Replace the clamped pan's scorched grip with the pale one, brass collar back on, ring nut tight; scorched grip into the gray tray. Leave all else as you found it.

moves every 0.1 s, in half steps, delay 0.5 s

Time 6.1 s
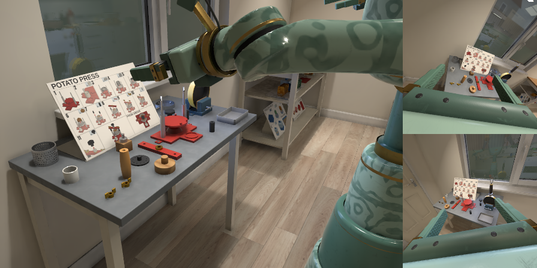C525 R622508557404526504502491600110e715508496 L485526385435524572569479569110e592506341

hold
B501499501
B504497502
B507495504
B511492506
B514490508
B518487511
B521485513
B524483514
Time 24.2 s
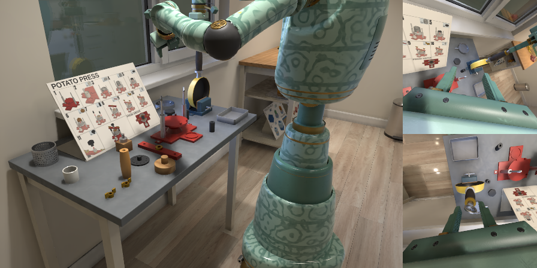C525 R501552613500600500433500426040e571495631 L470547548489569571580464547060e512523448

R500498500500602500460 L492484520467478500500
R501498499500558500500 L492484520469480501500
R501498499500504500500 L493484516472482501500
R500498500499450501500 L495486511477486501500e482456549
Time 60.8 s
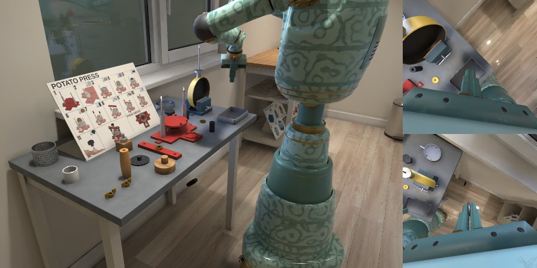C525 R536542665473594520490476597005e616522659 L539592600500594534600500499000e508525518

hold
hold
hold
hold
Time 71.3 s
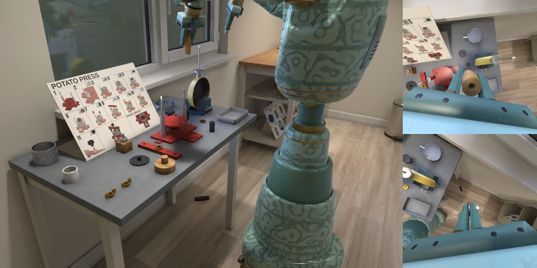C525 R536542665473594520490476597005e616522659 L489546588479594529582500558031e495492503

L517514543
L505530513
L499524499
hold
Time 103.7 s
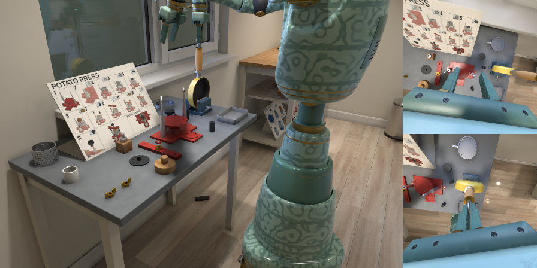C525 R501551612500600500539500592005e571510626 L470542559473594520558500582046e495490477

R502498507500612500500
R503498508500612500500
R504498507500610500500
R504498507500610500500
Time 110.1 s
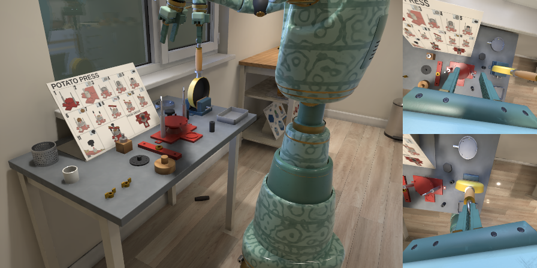C525 R501551612500600500539500592005e571510627 L469542559473594520558500582046e495490477

R502498507500610500500
R503498508500610500500
R504498507500610500500
R504498507500610500500
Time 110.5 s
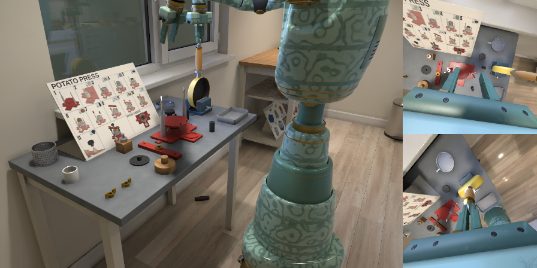C525 R501552612500600500593500536005e571507628 L469542559473594520558500582046e495490477

R506498505499610501500
R506498505499612501500
R507498504499610499500
R507496504499610499500
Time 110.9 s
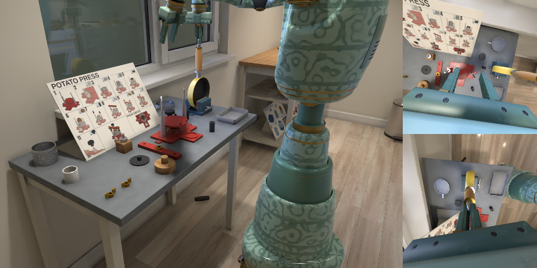C525 R500552612500600501590500456005e571504629 L469542559473594520558499582046e495490477

R509496503500610500500
R509496503500610500500
R508496500499610499500
R508496500499610499500
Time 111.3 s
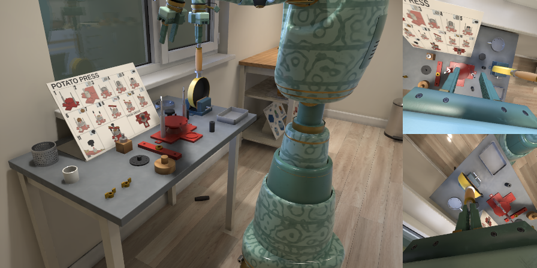C525 R500552612500600500530501405005e571501630 L469542559473594520558499582046e495490477

R507496498499610499500
R507496498499608499500
R506496497499610499500
R506496497497602500500
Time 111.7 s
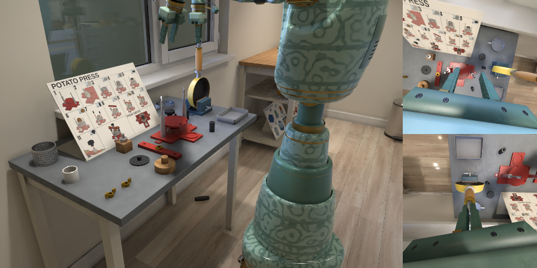C525 R500552613500600501451500413005e571497631 L469542559473594520558500582046e495490477

R504496496497564500500
R504496496499524499500
hold
R503496497499500501500
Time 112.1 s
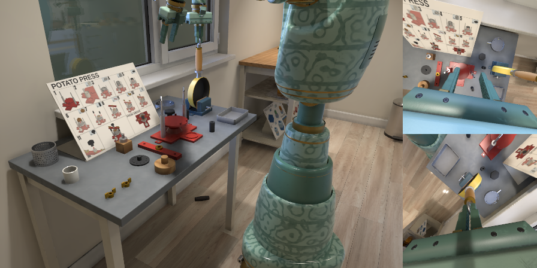C525 R500552613500600501403500476005e571493631 L469542559473594520558500582046e495490477

hold
hold
R501496496500494500535
R501496496500482500500
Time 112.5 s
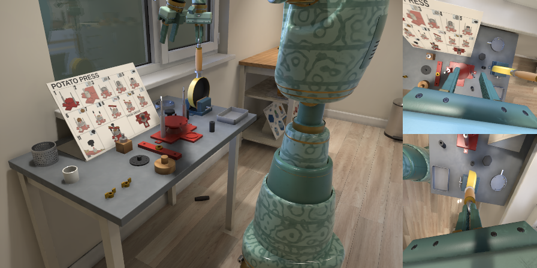C525 R501552613500600501401500515005e571492631 L469542559473594520558500582046e495490477

R503498497499450501500
R503500500499420501500
R501500501500406500500
R501500501501404499500
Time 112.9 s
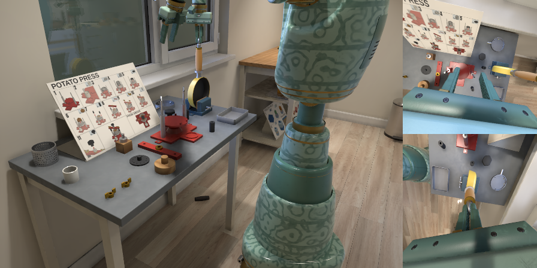C525 R501552613500600501401500514023e571492631 L469542559473594520558500582046e495490477

R500500500500402500500
R501500499500402500500
R500498500501402501500
R501500499501404501500
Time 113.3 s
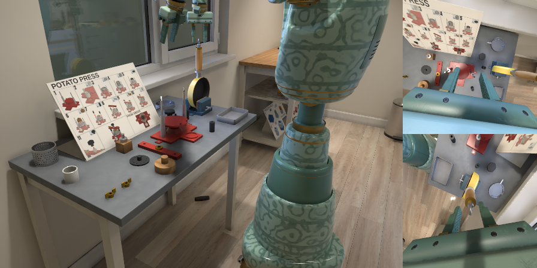C525 R501551613499600500404499472040e571494632 L469542559473594520558500582046e495490477

R501500499501404501500
R501500499500402500500
R501498501501402499500
R501500501503404500500
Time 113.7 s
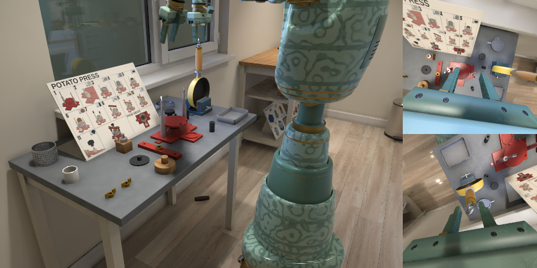C525 R501551613500600500448500415040e571498631 L469542559473594520558500582046e495490477

R500500500501404501500
R501500499500410500460
R503500500500448500500
R500498500500494500500
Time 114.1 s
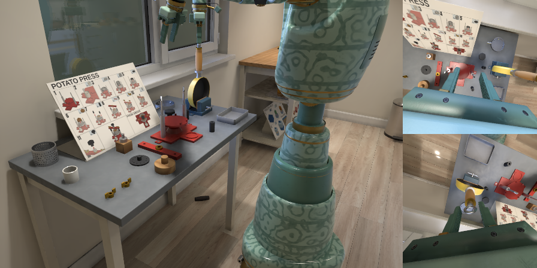C525 R501551613500600500518500402040e571501630 L469542559473594520558500582046e495490477

R500498500500536500500
R500498500500564500500
R500498500500576500500
R500498500500578500500
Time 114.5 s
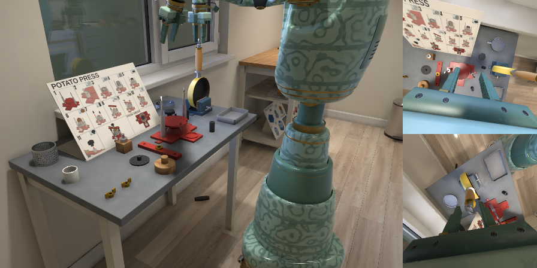C525 R501552613500600500576500435006e571504630 L469542559473594520558500582046e495490477

R500498500500576500500
R499498501500574500500
R499498501500574500500
R499498501500574500500
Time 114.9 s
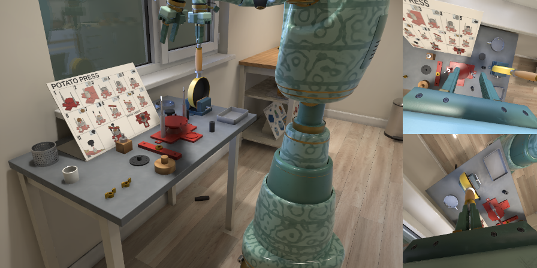C525 R501552613500600500552500415005e571503630 L469542559473594520558500582046e495490477

R499498501500574500500
R499498501499572499500
R500498503497548500500
R499498504499522501500
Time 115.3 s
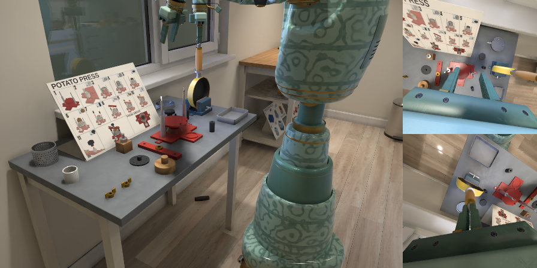C525 R501552613500600501494500400005e571500631 L470542559473594520558500582046e495490477

hold
hold
R501500501500500500500
hold
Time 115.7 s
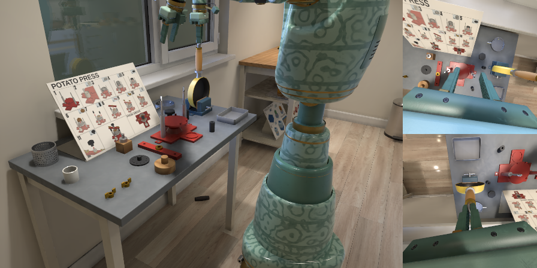C525 R501552612500600501455501411005e571498631 L469542559473594520558500582046e495490477

hold
hold
R503498500500500500500
hold
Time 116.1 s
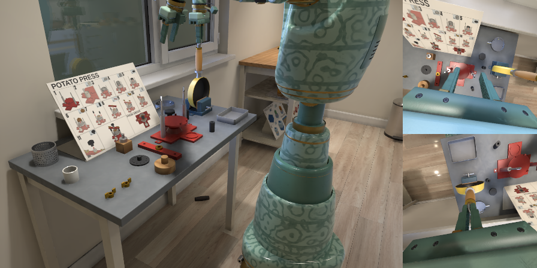C525 R501552612500600501453501411006e571498631 L469542559473594520558500582046e495490477

hold
hold
R503498500500502500540
R503498500500502500540
R500498500500502500527
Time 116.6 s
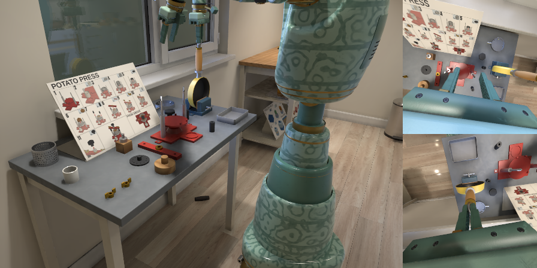C525 R501552612500600501455501411005e571498631 L469542559473594520558500582046e495490477

hold
hold
R501500499
hold
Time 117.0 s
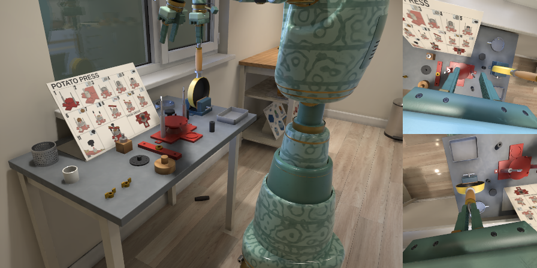C525 R501552613500600501455501411038e571498631 L469542559473594520558500582046e495490477

hold
hold
hold
hold
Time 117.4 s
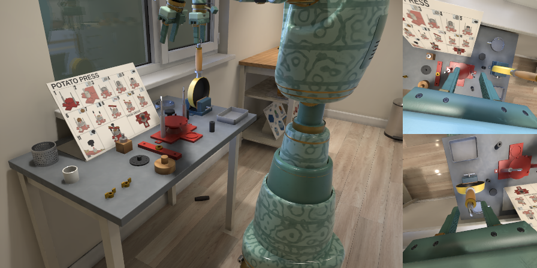C525 R501552612500600501454501411050e571498631 L469542559473594520558500582046e495490477

R501502501
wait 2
R501496499
R500478500
R500458503
R506436500499496501500
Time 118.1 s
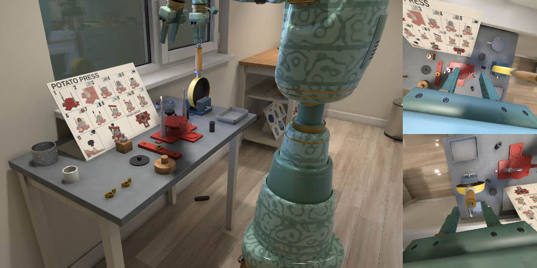C525 R501552613500600501454501411050e571498631 L469542559473594520558500582046e495490477

R517428494499492501500
R536456485500480503500
R553494478499470504500
R561514475499466504500
R563518474499464504500
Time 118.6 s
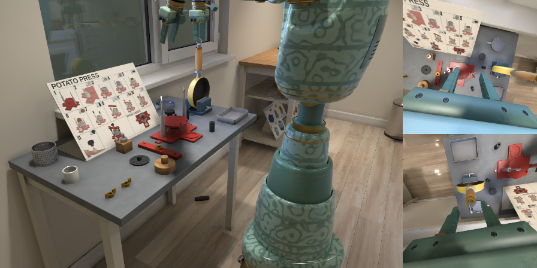C525 R501546613500600501455501411050e571494632 L469542559473594520558500582046e495490477

R563520471499464504500
R563520471497464503500
R561522472497464503500
R560526474497464503500
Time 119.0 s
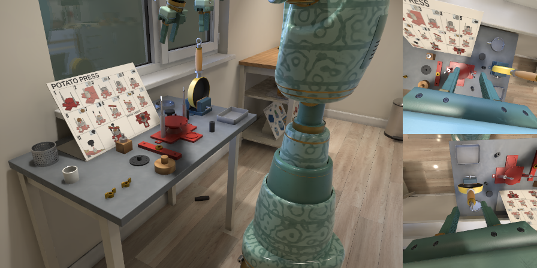C525 R509539609497600500470499405050e578493640 L469542559473594520558500582046e495490477

R556536473499464504500e530548517
R550550473499464504485e527556512
R542568473499464504500e526564505
R535582475499466504500e527574498
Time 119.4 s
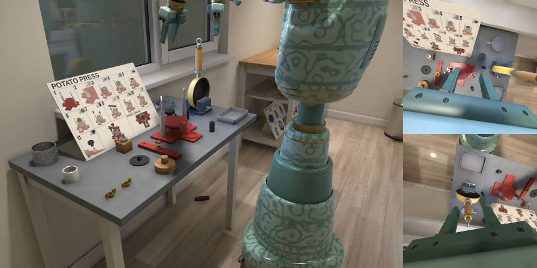C525 R524544603493600498500498400050e586498648 L469542559473594520558500582046e495490477

R530592476497466503500e531580490
R529596478499466504500e534580488
R526596478499466504500e535578483
R526598478499466504500
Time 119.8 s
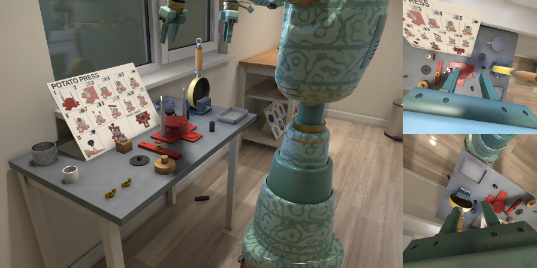C525 R534552598491599495523497403035e592509651 L469542559473594520558500582046e495490477

R526598478499466504500
R528598476500468506500
R526596478499468507500
R525592479497468506500
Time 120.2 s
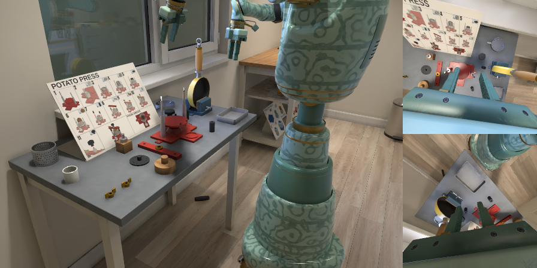C525 R541575592489599490550497414035e599526648 L469542559473594520558500582046e495490477

R523582481499470504500
R521570484499476504500
R514550488500484503500
R510532493500490503500
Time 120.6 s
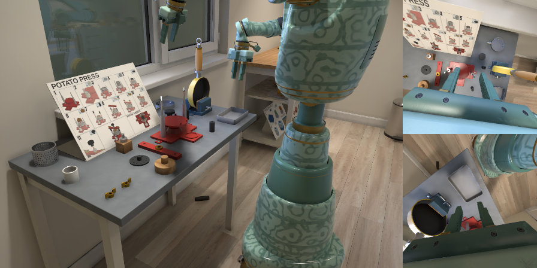C525 R546594588489599487568498427035e607540643 L469542559473594520558500582046e495490477

R506514497500494503500
R503504500
R500500500500500500500
hold
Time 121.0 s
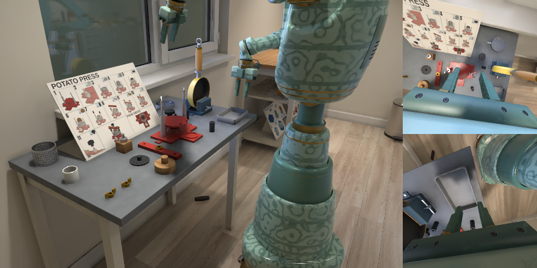C525 R550611584489598484582499443035e611546639 L469542559473594520558500582046e495490477

R500500500
R501512499
R503530497
R503546494
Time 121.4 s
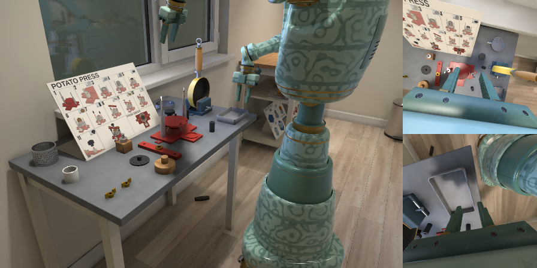C525 R551613583489598483584500445035e612547639 L469542559473594520558500582046e495490477

R504558496
R504556496
R503548497
R501540499
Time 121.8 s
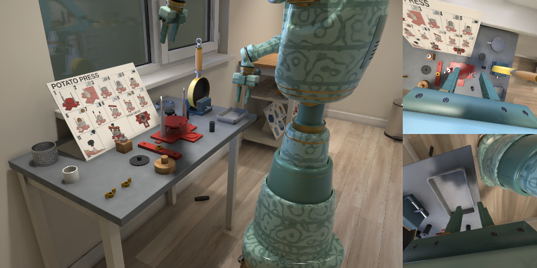C525 R551617583489598483584500445035e612548637 L469542559473594520558500582046e495490477

R501530499
R501516501
hold
hold
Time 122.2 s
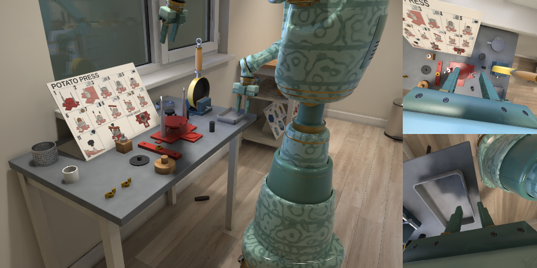C525 R552628582489598483584500445035e613552633 L469542559473594520558500582046e495490477

R500498500500500500465
hold
hold
hold
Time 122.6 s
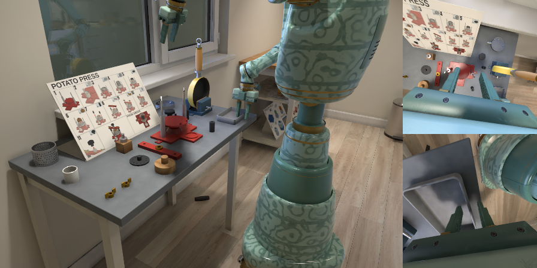C525 R552633582489598483584500445035e613553631 L469542559473594520558500582046e495490477

hold
hold
R503500497
R507500496
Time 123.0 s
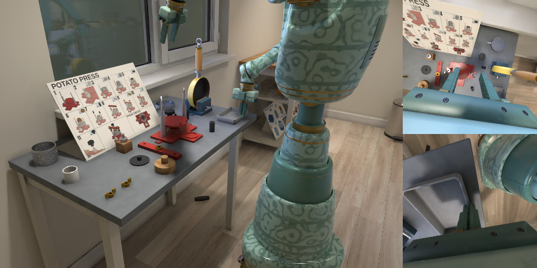C525 R552633582489598483584500445002e613553631 L469542559473594520558500582046e495490477

R510500493
R511500494
R511500494
R511500494
R510500493
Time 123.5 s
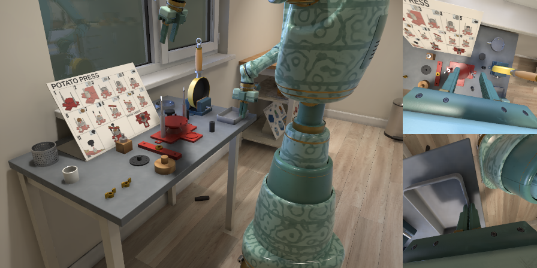C525 R552633581489598483584500445002e614554631 L469542559473594520558500582046e495490477

R510500493
R511500494
R511500494
R510500493
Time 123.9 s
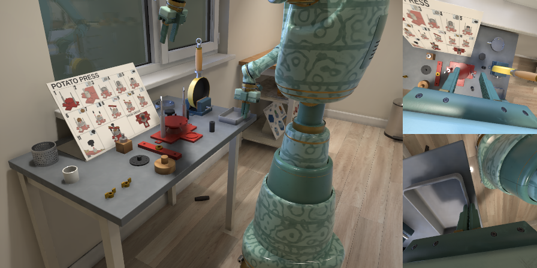C525 R554633580489598483584500445002e615554631 L469542559473594520558500582046e495490477

R510500493
R510500493
R511500494
R511500494
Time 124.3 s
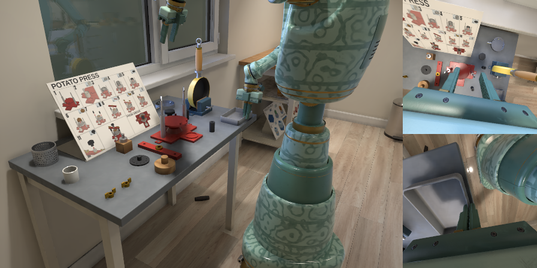C525 R556633579489598483584500445002e616554631 L469542559473594520558500582046e495490477

R510500493
R510500493
R511500494
R511500494
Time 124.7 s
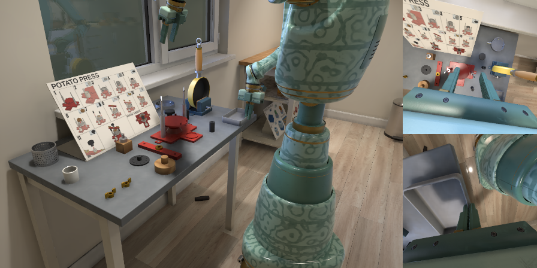C525 R559633577489598483584500445002e617555631 L469542559473594520558500582046e495490477

R511500494
R510500493
R508500494
hold
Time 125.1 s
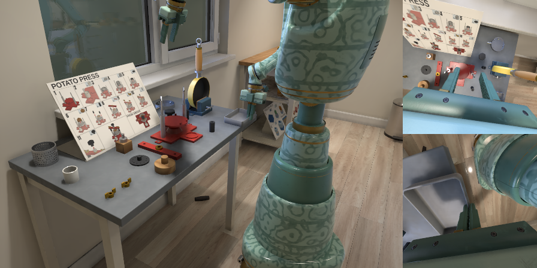C525 R561633576489598483584500445002e619555631 L469542559473594520558500582046e495490477

hold
hold
R500500500500500500522
hold
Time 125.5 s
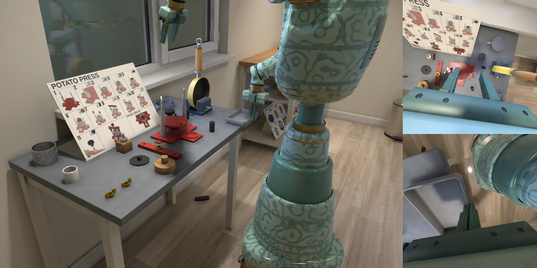C525 R563633575489598483584500445002e620556631 L469542559473594520558500582046e495490477

hold
hold
R500492500
R500480500
R500464500500500500536
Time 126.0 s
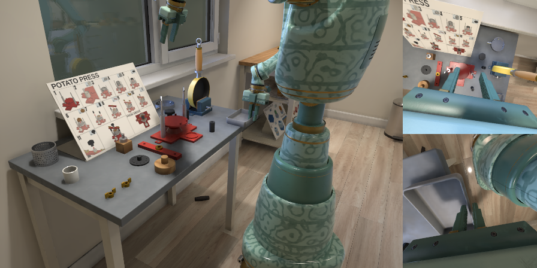C525 R563633575489598483584500445024e620556631 L469542559473594520558500582046e495490477

R501448499
R501436499
R500434500
R500440500
R500454500
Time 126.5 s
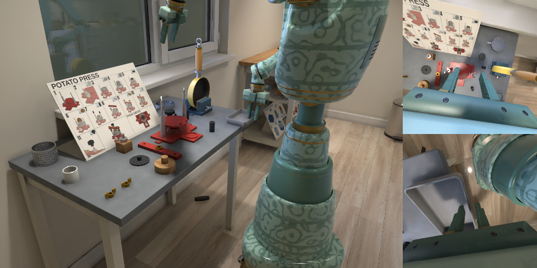C525 R563630575489598483584500445029e620555632 L469542559473594520558500582046e495490477

R500472500
R500488500
R500496500
hold
